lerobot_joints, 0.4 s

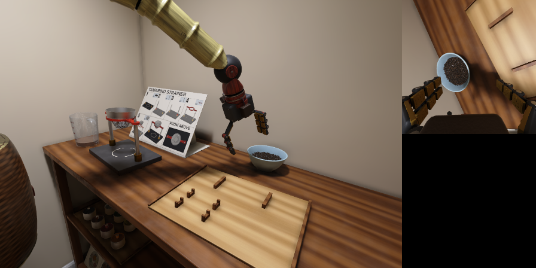R joints 37 44 23 58 9 31 71, 733 -494 125, 37 -18 -91, -82 39 -41, 132. Torso joints 293. Base. Camera 80 -757 384, 76 56 -32, 60 -80 3
{"j1.pos": 36.7, "j2.pos": 43.7, "j3.pos": 23.4, "j4.pos": 57.9, "j5.pos": 9.3, "j6.pos": 31.0, "j7.pos": 71.4, "grip.pos": 100, "t1.pos": 293.3, "forward.pos": 0.0, "left.pos": 0.0, "turn_left.pos": 0.0}

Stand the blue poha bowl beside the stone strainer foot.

{"j1.pos": 36.9, "j2.pos": 46.6, "j3.pos": 22.8, "j4.pos": 55.5, "j5.pos": 10.0, "j6.pos": 31.0, "j7.pos": 70.9, "grip.pos": 70, "t1.pos": 293.3, "forward.pos": -0.1, "left.pos": 0.2, "turn_left.pos": 0.0}
